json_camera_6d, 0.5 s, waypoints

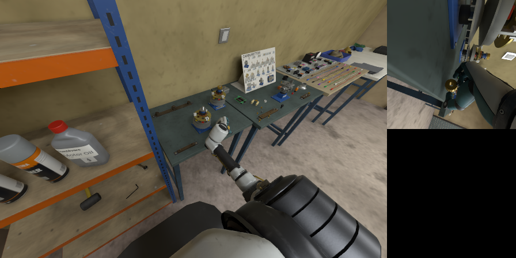R 222 -7 824, 75 18 64, -37 -68 63, 25, tips 16 19 107, 16 75 108, 6 44 74, -10 40 66, -21 39 59. Base. Head -31 46. Camera 611, 1 -68 -73
{"arm": {"position": [0.222, -0.007, 0.824], "rotation": [-0.546, 0.709, 0.447, -0.371, -0.683, 0.630], "gripper": 0.025, "thumb": [0.016, 0.019, 0.107], "index": [0.016, 0.075, 0.108], "middle": [0.006, 0.044, 0.074], "ring": [-0.010, 0.040, 0.066], "little": [-0.021, 0.039, 0.059]}, "base": [0.000, 0.000, 0.000], "head": [-0.549, 0.798]}

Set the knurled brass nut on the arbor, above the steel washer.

{"arm": {"position": [0.222, -0.008, 0.824], "rotation": [-0.545, 0.709, 0.447, -0.372, -0.682, 0.630], "gripper": 0.017, "thumb": [0.017, 0.023, 0.107], "index": [0.017, 0.066, 0.108], "middle": [0.006, 0.044, 0.074], "ring": [-0.010, 0.040, 0.066], "little": [-0.021, 0.039, 0.059]}, "base": [0.000, 0.000, 0.000], "head": [-0.548, 0.798]}
